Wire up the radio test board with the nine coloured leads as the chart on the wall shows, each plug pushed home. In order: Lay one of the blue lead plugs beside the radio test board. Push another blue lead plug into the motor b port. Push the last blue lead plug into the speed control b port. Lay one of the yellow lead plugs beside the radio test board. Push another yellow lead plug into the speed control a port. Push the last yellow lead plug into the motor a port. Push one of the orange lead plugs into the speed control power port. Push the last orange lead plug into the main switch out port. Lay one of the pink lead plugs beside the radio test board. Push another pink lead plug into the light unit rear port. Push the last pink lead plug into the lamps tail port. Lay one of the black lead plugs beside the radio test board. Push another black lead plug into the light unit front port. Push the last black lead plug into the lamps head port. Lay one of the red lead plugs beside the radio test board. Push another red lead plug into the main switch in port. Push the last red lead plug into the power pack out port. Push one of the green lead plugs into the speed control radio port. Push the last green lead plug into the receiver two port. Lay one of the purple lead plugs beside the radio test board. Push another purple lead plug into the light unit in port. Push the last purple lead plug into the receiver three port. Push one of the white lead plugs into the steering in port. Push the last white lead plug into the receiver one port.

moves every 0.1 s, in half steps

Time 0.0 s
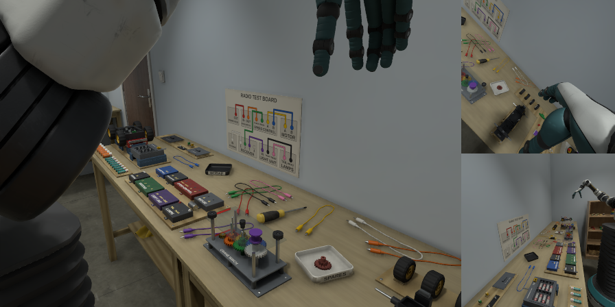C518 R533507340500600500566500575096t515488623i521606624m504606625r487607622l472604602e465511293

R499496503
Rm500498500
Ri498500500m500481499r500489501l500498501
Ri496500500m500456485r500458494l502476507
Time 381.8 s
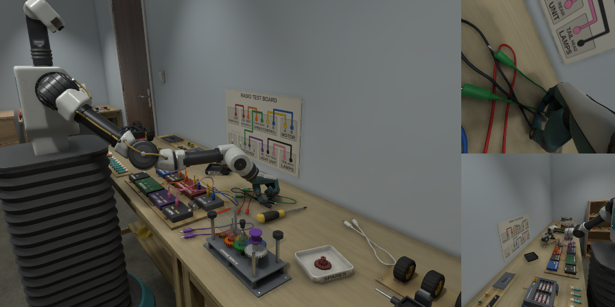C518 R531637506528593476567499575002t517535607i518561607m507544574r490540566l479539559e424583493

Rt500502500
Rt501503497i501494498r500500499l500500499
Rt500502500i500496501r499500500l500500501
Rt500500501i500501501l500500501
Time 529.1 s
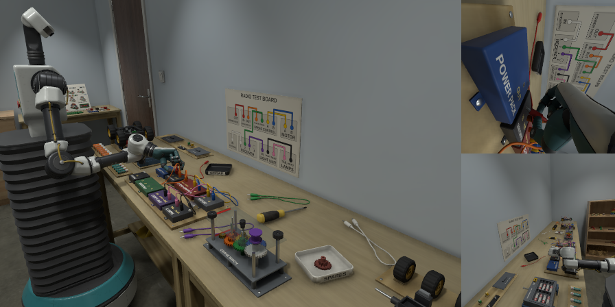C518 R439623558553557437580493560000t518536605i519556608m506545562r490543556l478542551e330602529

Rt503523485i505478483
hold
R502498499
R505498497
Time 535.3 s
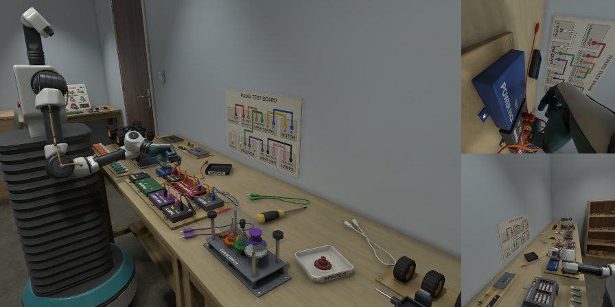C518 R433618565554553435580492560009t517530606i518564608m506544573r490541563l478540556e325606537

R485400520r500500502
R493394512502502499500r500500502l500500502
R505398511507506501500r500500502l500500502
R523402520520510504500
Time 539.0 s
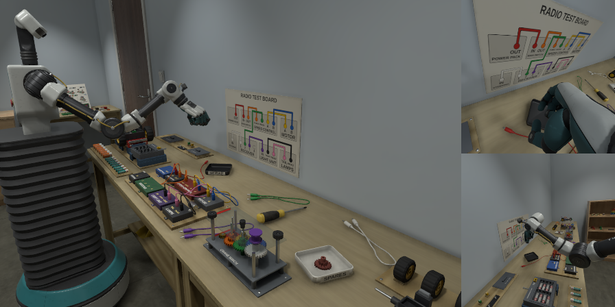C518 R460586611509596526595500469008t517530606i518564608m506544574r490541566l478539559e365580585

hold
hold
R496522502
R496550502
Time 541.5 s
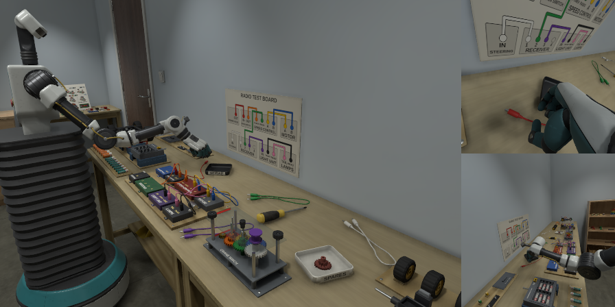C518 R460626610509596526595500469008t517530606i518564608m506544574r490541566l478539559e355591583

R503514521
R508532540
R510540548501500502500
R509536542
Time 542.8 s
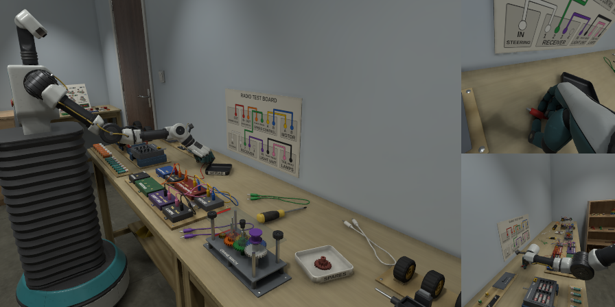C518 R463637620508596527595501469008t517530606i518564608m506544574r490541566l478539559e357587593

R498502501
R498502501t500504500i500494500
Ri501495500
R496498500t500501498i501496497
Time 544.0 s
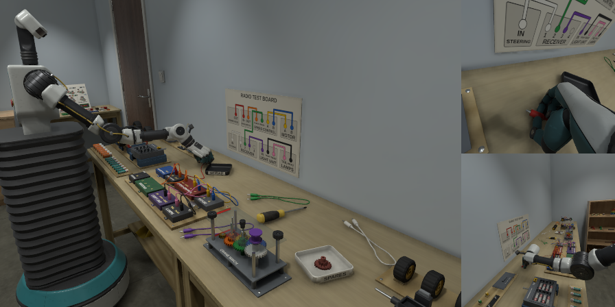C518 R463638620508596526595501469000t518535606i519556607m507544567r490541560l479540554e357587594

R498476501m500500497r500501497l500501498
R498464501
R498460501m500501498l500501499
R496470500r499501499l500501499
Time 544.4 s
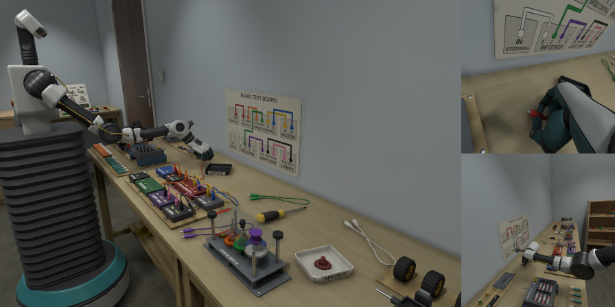C518 R463633620508596526595500469000t518535606i519556607m507544564r490541557l479541552e357587593

hold
hold
R498496501
hold
R502478495
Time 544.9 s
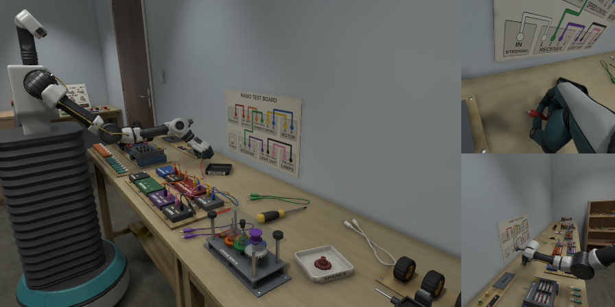C518 R463631620508596526595501469000t518535606i519556607m507545563r490542557l478541551e357587593

R509450482
R518418469496498497500
R520398457491492495500
R512398456480478492500
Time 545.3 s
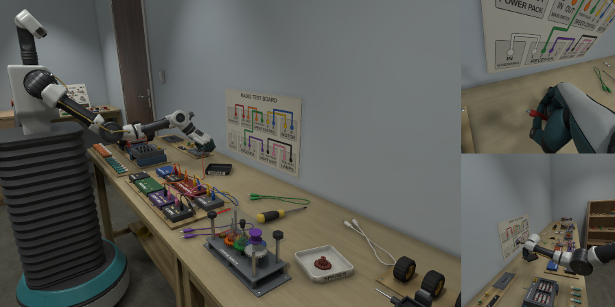C518 R466618615509597524596498471000t518535606i519556607m507545563r490542557l478541551e361584589

R494418461466464485500
R479446470456452481500
R471466476450450479500t502512493i502489494r500501499
R468478480448450480500m500500499
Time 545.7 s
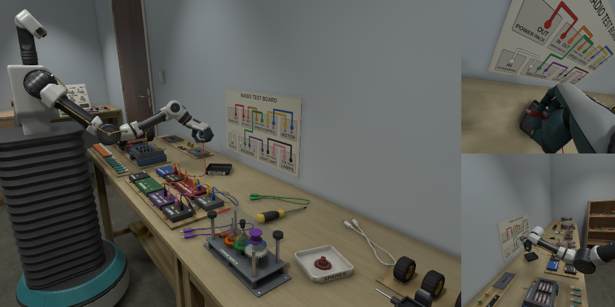C518 R464606607517599501599483503000t518535606i519556607m507545563r490542556l478541551e359587583

R465488481448452479500t502511494i502490495
R464492484448454479500
R461496483446456479500
R457496479446458479500
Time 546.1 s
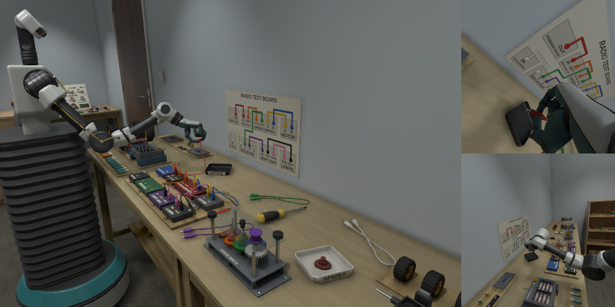C518 R458604602535590474588477541000t518535606i519556608m507545562r490543556l478541551e351594577

R449498471443462478500
R435496456440466478500
R418496440441470475500t501512494i502489494
R410494428453478480500t502514492i503486492
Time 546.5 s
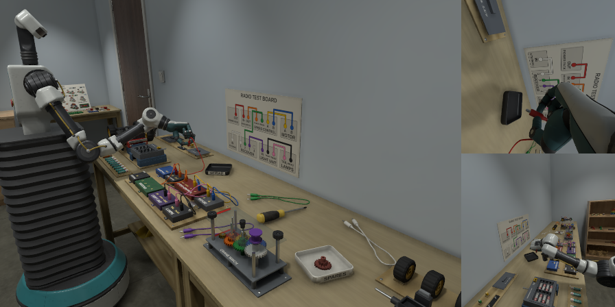C518 R447603593557567453572487568000t519535606i519556608m507545562r490543556l478541551e338602565

R414492426474486488500t502517490i503484490
R422496429491490495500t502519488i504483488
R434508436499490503500t502521486i504481486
R443520445503490505500t503523484i505479484
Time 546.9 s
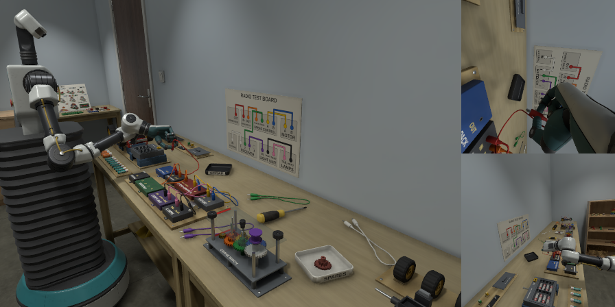C518 R431603578565558451564492576000t519536605i519556607m507545562r490543556l478541551e326595534

R459534466503492505500
R475548481503496505500t502519488i504482488r500501499l500501499
R497560493500498504500t501515491i503486491m500501499r500501498
R508564498t500510494i502490494l500501499
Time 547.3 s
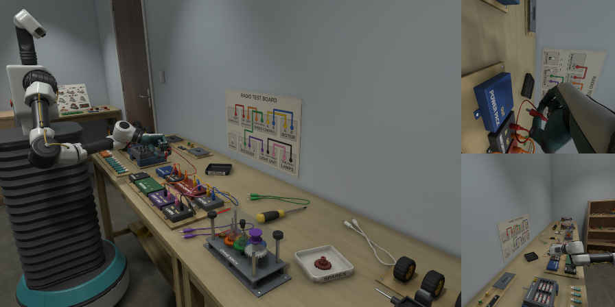C518 R426611573565561455562492578000t519536605i519556607m507545562r490543555l478542550e322587522

R513546500
R515522499r500500501
R519504498
R521500497
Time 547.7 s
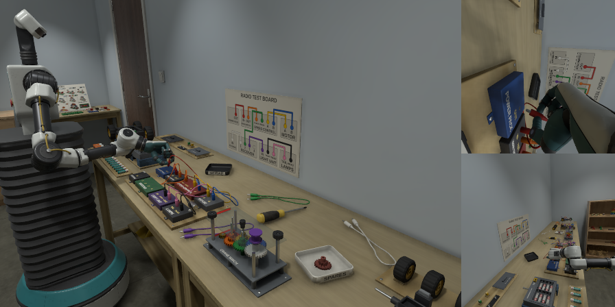C518 R429619572565561455561493579001t518535605i519556608m507546561r490543555l478543550e321592527

R515498499t501511495m500499501l501499501
hold
hold
hold
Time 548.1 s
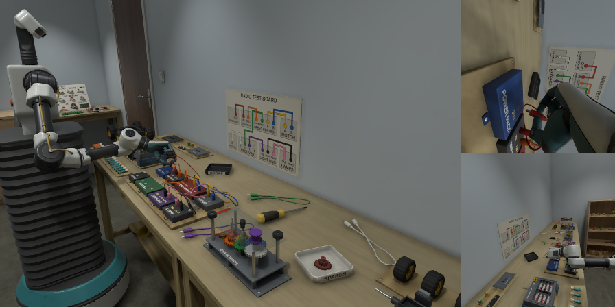C518 R431619572565561455561493579000t518535606i519556608m507545562r490543556l478542551e322592528

hold
hold
R499498503
R499500503
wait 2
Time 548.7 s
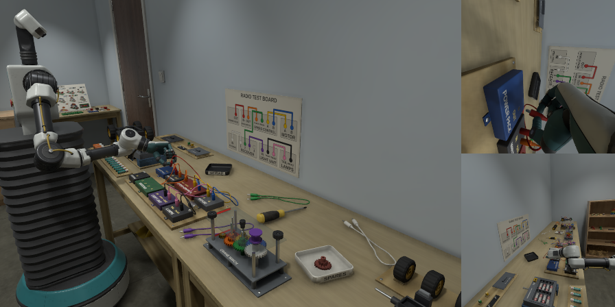C518 R431620572565561455561493579000t518535606i519556608m507545562r490543556l478542551e322593528

hold
R501508502498500496500
R501518502497500495500
R500518500
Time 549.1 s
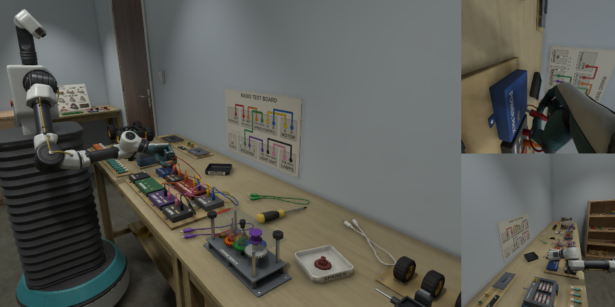C518 R432622572566559454561493579000t518535606i519556608m507545562r490543556l478542551e321594530

R498510501
R499504503499500498500
R499500503
hold
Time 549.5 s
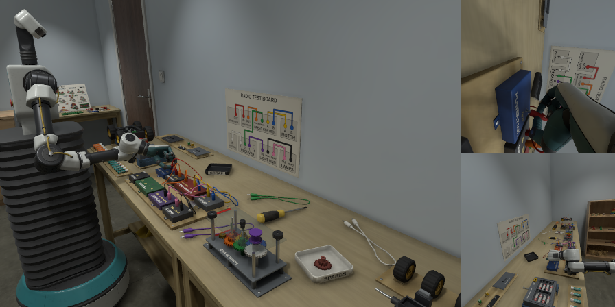C518 R431623572567559454561492579000t518535606i519556608m507545562r490543556l478542551e320595531

hold
R503498501
R504500500
hold
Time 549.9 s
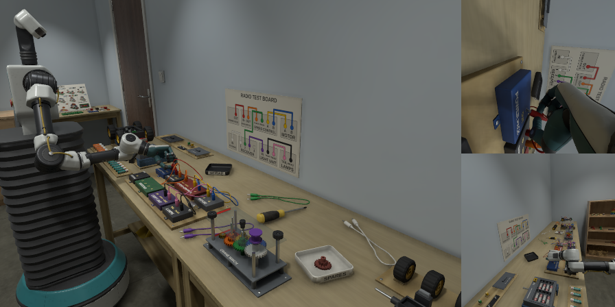C518 R432624572567559454561492579000t518535606i519556608m507545562r490543556l478542551e320595531

hold
R501498502
hold
hold
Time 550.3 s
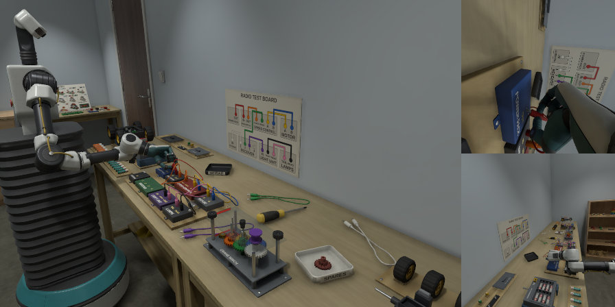C518 R432624572567559454561492579000t518535606i519556608m507545562r490543556l478542551e320596531

hold
R503498501
R504498500
hold
R500500500
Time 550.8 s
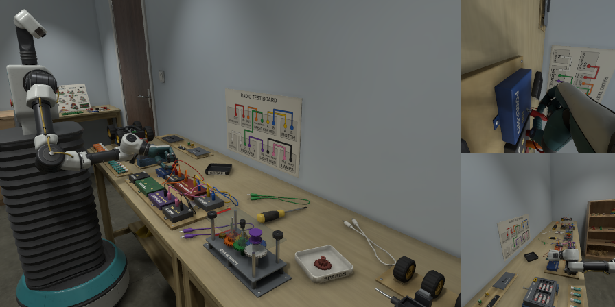C518 R433624572566559454561493579000t518535605i519556608m507545562r490543556l478542551e320595531

R496500502t502513493i503488493
R493500503t502516491i503485491
R491498504t503518490i504483489
R488500503t503520488i504481487
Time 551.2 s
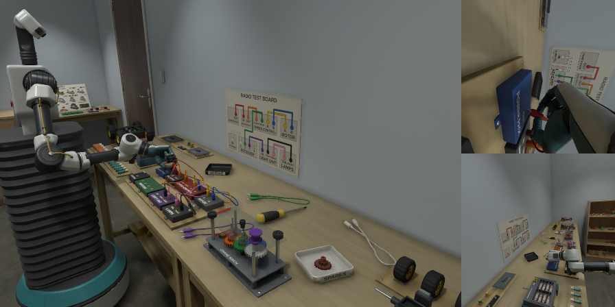C518 R432624572567558454561492579000t517536605i519556608m507545562r490543556l478542551e320596531

R489500505t504522486i505480485
R490498507t504523484i505479483
R493498508
R493500508
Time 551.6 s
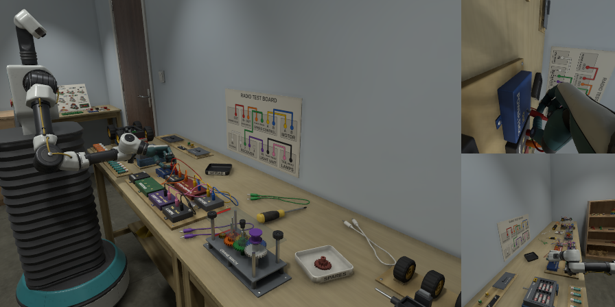C518 R431624572567558454561493579000t518536606i519556608m507545562r490543556l478542551e319596531

R492500511
R490500511
hold
hold
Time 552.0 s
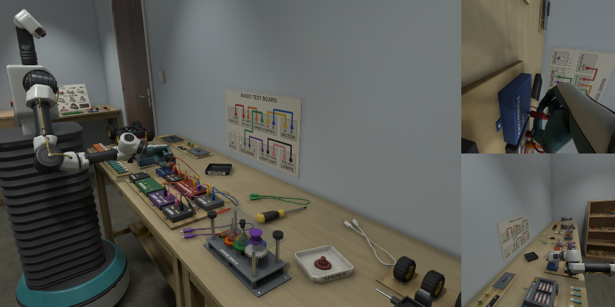C518 R430623573567558454561493579000t517536606i518557608m507545562r490543556l478542551e318597532

hold
hold
hold
R494500505500500500500
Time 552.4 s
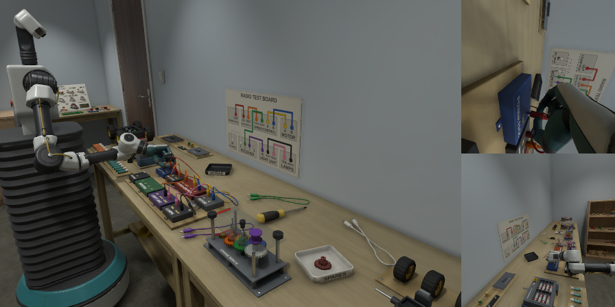C518 R430624574567558454561493579000t517536606i518557608m507545562r490543556l478542551e318597532

R491502509499500498500
R492504506496500495500
R494504505495500494500
hold
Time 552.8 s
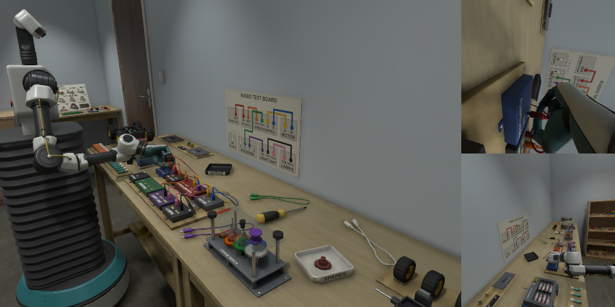C518 R429624574569554452561493579000t517536606i518557608m507545562r490543556l478542551e317598534

R497504504
hold
hold
R496506502
R497512499
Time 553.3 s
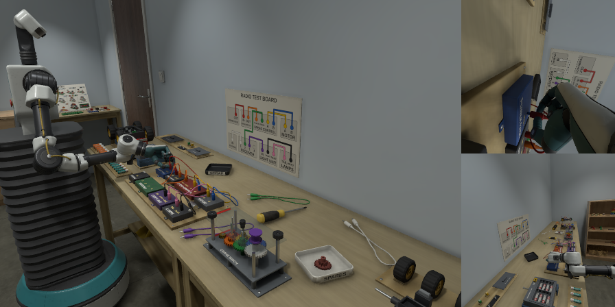C518 R429624574569554452561492579000t517536606i518557608m507545562r490543556l478542551e316598534

R497520499
R496524497
R496522497
hold
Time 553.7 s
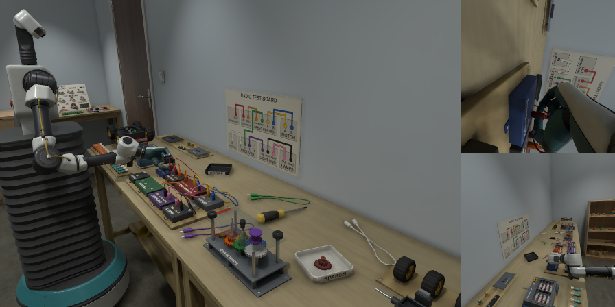C518 R429626574569554452560492579000t516536606i518557608m507545562r490543556l478542551e316599534

Rt505524483i506475481
hold
hold
R497506499
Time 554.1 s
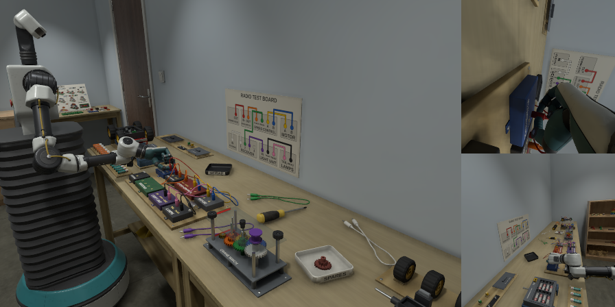C518 R429626574569554452560492579000t516537606i518557609m507545562r490543556l478542551e316599534

R498502501
R498496501
R496492502
R496490502
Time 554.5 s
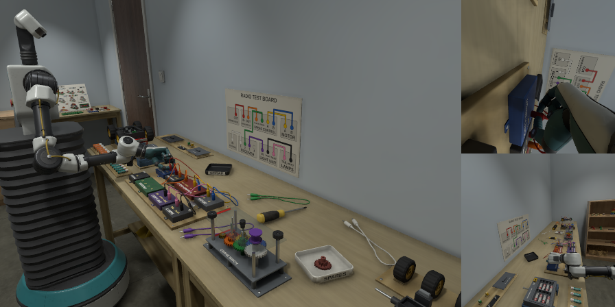C518 R429625574569555452561493579000t517537606i518557609m507545562r490543556l478542551e316599534

R497494504t504522485i505477483
R497498504t504524482i506475480
R497502504
R497504504t504522485i506477482
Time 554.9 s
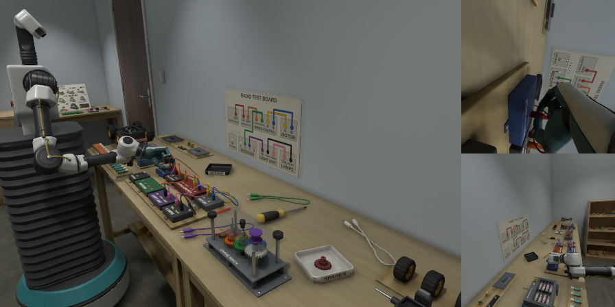C518 R429625574569554452561493579000t517536606i518557609m507545562r490543556l478542551e316599534

Rt504524483i506475480
hold
hold
R498502501t502513492i503486491
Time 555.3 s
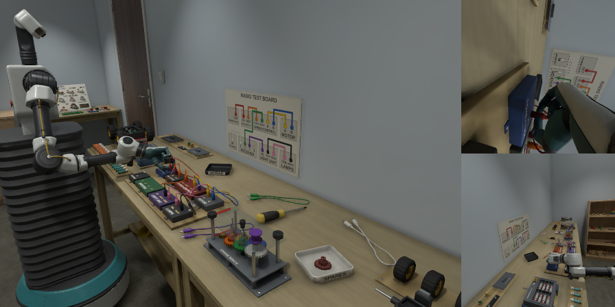C518 R429626574569554452561493579000t516537606i518557609m507545562r490543556l478542551e316599535

R498500501t501500500i500499500
Rt500498500i500502500
Rt500496500i499504500
Rt500493501i499507499m500499503r500499502l500499501
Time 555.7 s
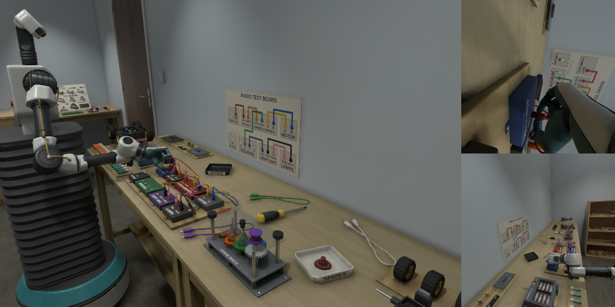C518 R429626574569555452561493579004t516533606i518560609m507545562r490543556l478542551e316599534

Rt501495500i499506499m500499507r500498505l500498505
Rt501498500i500503499m500498507r500499504l500499504
R490488507i500500499m500500506r500498506l501498504
R477472517t501501500i500499500m500500505l501499504
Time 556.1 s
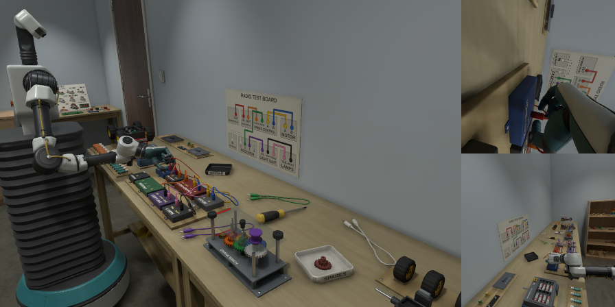C518 R428625575569554452561493579009t517530607i518565608m507543571r490541562l479539556e315599534

R473450526i500499500r500499504l501499504
R483426528501502497500m500500502l500500502
R498408528501504497500r500500502l500500501
R512396525l500500501
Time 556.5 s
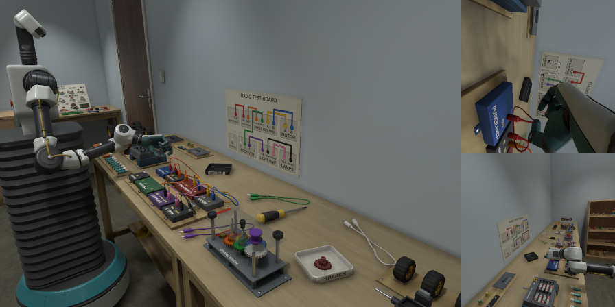C518 R425610580569554451562491578008t518530607i518564608m507543573r490540566l479539559e316599535

R519396531504504505500
R522402541511506510500
R522414560523510520500
R521428581534512535500m500500501
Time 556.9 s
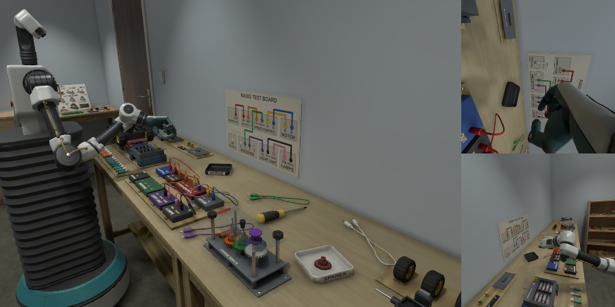C518 R429594587563562454566490575008t518530607i518564608m507543573r490540566l479539560e329601547

R518442598544512545500
R514458604550510549500
R511474601551508551500
R507484599552506553500
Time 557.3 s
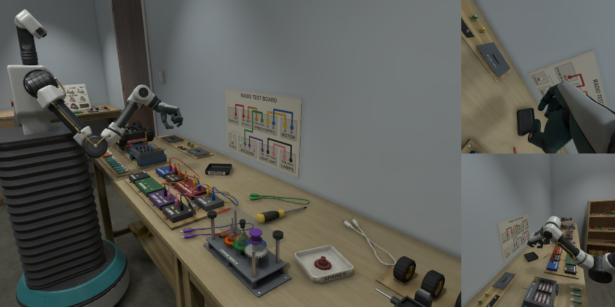C518 R431587608535590475574490567008t518531607i518564608m507543574r490540566l479539560e347597572

R506488597550502554500
R506492597550496554500
R507494594547492551500
R507498590543488548500
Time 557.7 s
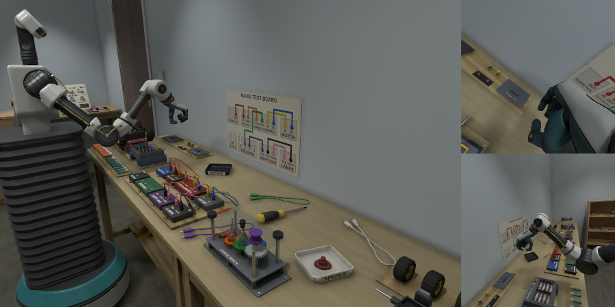C518 R432586630494599511575497566008t518531607i518564608m507543574r490540566l479539560e358588581

R506498582537486540500
R504500569532486534500
R501500548522490523500
R500498522512496512500
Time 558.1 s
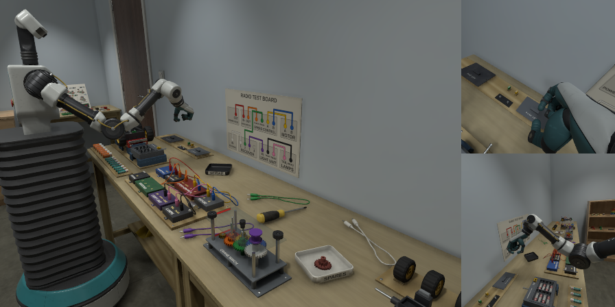C518 R432586644471592527569500572008t518531607i518564608m507543574r490540566l479539560e364581586

hold
hold
hold
R498498501
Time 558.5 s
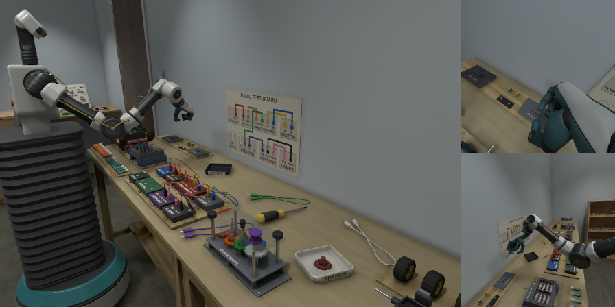C518 R432586644471591528569500572008t518531607i518564608m507543574r490540566l479539560e364580586

hold
B500499500
B500496500
B500492500
